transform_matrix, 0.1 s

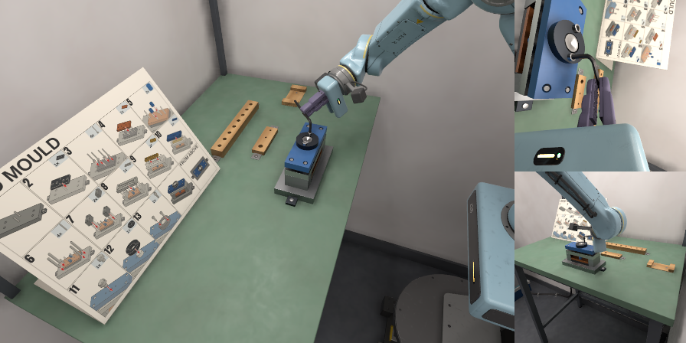R 605 -15 150, 55 72 -43, 31 30 90, 4. Camera 440 576 570, 33 -62 -71, -91 -41 -6
matrix: -0.779 0.307 0.547 0.605 0.625 0.301 0.720 -0.015 0.057 0.903 -0.426 0.150; gripper: 0.004

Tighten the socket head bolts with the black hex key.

matrix: -0.727 0.330 0.602 0.603 0.684 0.276 0.675 -0.016 0.057 0.903 -0.426 0.150; gripper: 0.000
